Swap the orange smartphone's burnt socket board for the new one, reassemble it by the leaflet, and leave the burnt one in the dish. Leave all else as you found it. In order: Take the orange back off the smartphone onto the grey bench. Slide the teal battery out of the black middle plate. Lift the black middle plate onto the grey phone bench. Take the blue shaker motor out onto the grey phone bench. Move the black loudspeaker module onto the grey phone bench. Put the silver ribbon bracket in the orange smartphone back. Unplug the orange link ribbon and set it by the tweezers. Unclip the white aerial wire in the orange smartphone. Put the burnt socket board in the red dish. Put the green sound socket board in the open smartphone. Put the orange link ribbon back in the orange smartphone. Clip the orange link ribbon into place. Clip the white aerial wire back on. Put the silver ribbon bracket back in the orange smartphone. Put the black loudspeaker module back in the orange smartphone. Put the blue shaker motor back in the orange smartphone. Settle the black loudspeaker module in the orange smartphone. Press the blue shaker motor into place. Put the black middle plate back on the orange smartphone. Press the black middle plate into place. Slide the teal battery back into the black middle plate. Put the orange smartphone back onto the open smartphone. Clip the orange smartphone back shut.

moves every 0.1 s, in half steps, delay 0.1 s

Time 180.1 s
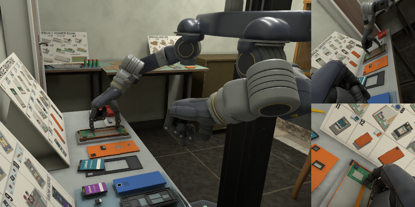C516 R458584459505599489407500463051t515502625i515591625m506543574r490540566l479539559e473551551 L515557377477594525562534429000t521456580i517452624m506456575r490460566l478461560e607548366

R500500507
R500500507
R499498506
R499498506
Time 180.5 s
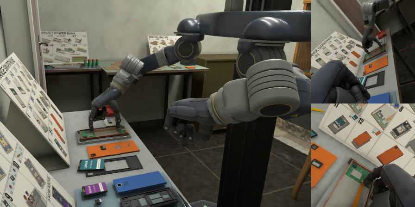C516 R458584460505599489407500463052t515501624i515593625m506543574r490540566l479539559e474551553 L515557377477594525562534429000t521456580i517452624m506456575r490460566l478461560e607548366

hold
R501500504
hold
hold
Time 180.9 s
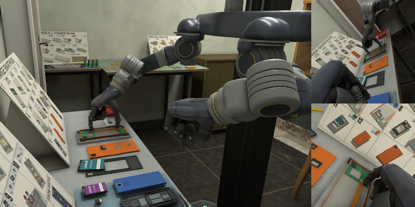C516 R457584461505599489407500463052t515501624i515593625m506543574r490540566l479539559e474551553 L515557377477594525562534429000t521456580i517452624m506456575r490460566l478461560e607548366

R501496502
R501494502
R501494504
R500494507
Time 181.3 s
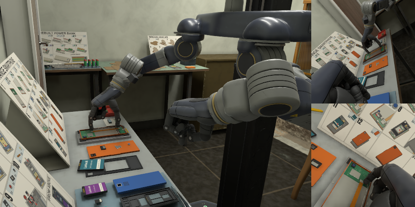C516 R458584461505599489407501463052t515501624i515593625m506543574r490540566l479539559e474551553 L515557377477594525562534429000t521456580i517452624m506456575r490460566l478461560e607548366

R498498508
R498500508
R499502506
hold
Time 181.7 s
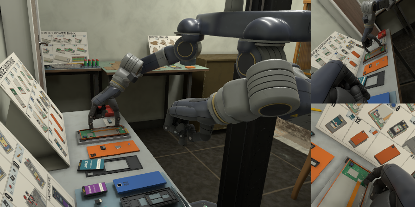C516 R457584462505599489407500463052t515501624i515593625m506543574r490540566l479539559e475551554 L515557377477594525562534429000t521456580i517452624m506456575r490460566l478461560e607548366

R501502502
hold
hold
hold
R501500502498502501500
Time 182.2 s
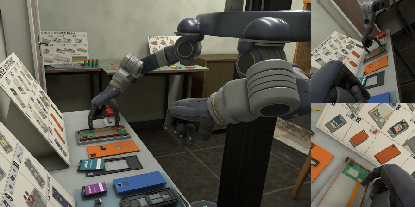C516 R457584462505599489407500463052t515501624i515593625m506543574r490540566l479539559e475551555 L515557377477594525562534429000t521456580i517452624m506456575r490460566l478461560e607548366

hold
R501502502
hold
R502504503
R502506503
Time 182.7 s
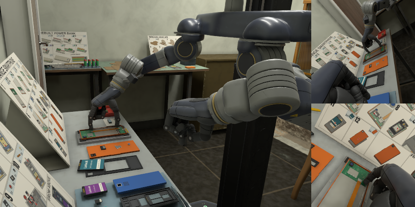C516 R457584462504599488407500464053t515500624i515593625m506543574r490540566l479539559e475552555 L515557377477594525562534429000t521456580i517452624m506456575r490460566l478461560e607548366

R501506502
R501508502i500500501e499496498
hold
R499508503i499500501
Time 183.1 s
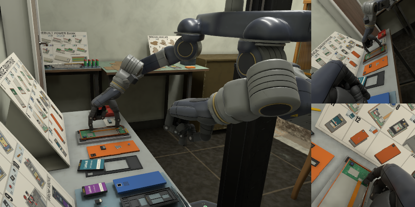C516 R457585462504599488407500464053t515500624i515593625m506543574r490540566l479539559e475552555 L515557377477594525562534429000t521456580i517452624m506456575r490460566l478461560e607548366

hold
Rt499501501i499500500
Rt500503501i500501500
Rt500509501i500495501m500500499r500501499l500500499
Rt500518500i500486501m500500497r500500497l500500497
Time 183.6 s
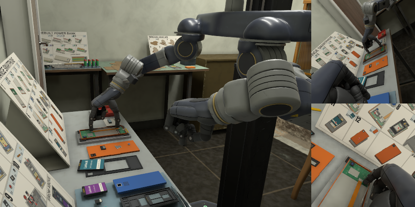C516 R457585462505599488407500464053t515500625i515593626m506543574r490540566l479539559e475551555 L515557377477594525562534429000t521456580i517452624m506456575r490460566l478461560e607548366

R501510504t501529498i501475499
R501512504t502534496i502469497m500500497r500500497
Rt501526498i501479499m500500497r500500497l501501498
R494514502t500494499i499520499m500500503r500500502l500500502
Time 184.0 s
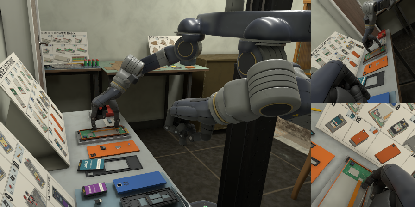C516 R458585462505599488407500463036t515507625i516573626m506543571r490540563l479539557e475551555 L516557377477594525562534429000t521456580i517452624m506456575r490460566l478461560e606548366

Rt500489500m500500502r499501504l500500503
R491514501t500488499i499525499m500500503
Rt500491499i500517498m500500502r500500502
R499514503501502502500t500492499i500517498
